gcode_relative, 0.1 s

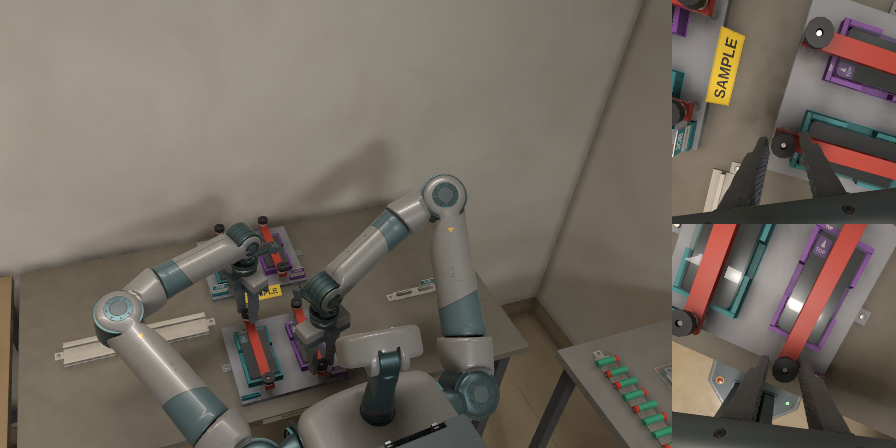R 351 -17 71, -1 0 -100, 21 -98 0, 40. L 577 100 72, 0 0 -100, -94 -35 0, 40. Base. Camera -544 415 1379, 68 -34 -65, -41 -91 5

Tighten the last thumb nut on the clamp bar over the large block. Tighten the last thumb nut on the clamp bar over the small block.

T2 G91 G1 X0.0 Y0.0 Z0.0 A0.0 B0.0 C11.2 S39.9
